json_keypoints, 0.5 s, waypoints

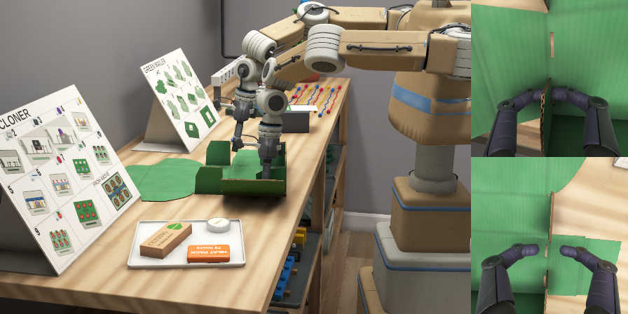R 539 -144 851, 18 0 -98, -1 -100 -1, 30, tips 0 -24 130, 0 23 131. L 450 103 808, 7 13 -99, -1 -99 -14, 0, tips 0 9 128, 0 -6 130. Base. Camera 439 1738 1409, 5 -95 -29, -100 -5 0
{"right": {"points": [516.5, -144.5, 968.8, 538.7, -118.9, 850.9, 538.4, -169.0, 850.7], "thumb": [0.0, -23.7, 130.2], "index": [0.0, 23.0, 130.5]}, "left": {"points": [441.7, 86.9, 926.2, 450.1, 93.0, 806.3, 450.4, 112.9, 809.0], "thumb": [0.0, 8.9, 128.3], "index": [0.0, -5.8, 129.7]}, "base": [0.0, 0.0, 0.000]}

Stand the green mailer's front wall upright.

{"right": {"points": [538.5, -143.3, 969.8, 561.7, -118.6, 852.0, 560.9, -168.4, 851.9], "thumb": [0.0, -24.2, 130.9], "index": [0.0, 22.7, 130.4]}, "left": {"points": [440.4, 86.7, 921.3, 448.9, 93.1, 801.4, 449.2, 112.9, 804.1], "thumb": [0.0, -5.3, 118.6], "index": [0.0, 18.9, 111.1]}, "base": [0.0, -0.1, 0.000]}
